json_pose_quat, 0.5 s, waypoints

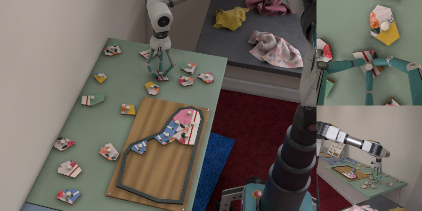R 558 -316 23, -1 0 -100, 90 -44 -1, 21, tips 0 -17 199, 14 8 199, -14 8 199. Base. Camera 378 1156 1420, 9 -67 -73, -99 -13 1
{"arm": {"position": [0.558, -0.316, 0.023], "rotation": [0.003, -0.849, -0.528, 0.002], "gripper": 0.021, "thumb": [0.000, -0.017, 0.199], "index": [0.014, 0.008, 0.199], "middle": [-0.014, 0.008, 0.199]}, "base": [0.000, 0.000, 0.000]}

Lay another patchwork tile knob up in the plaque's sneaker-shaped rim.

{"arm": {"position": [0.558, -0.316, 0.022], "rotation": [0.003, -0.849, -0.528, 0.001], "gripper": 0.012, "thumb": [0.000, -0.012, 0.200], "index": [0.011, 0.006, 0.200], "middle": [-0.011, 0.006, 0.200]}}
